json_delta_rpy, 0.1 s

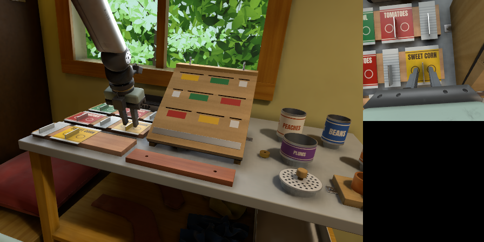R 655 112 38, 34 0 -94, 0 -100 0, 26. Base. Camera -10 -257 326, 90 27 -34, 31 -95 6

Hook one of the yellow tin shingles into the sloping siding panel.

{"arm": {"position": {"x": 0.0, "y": 0.1, "z": -0.8}}}
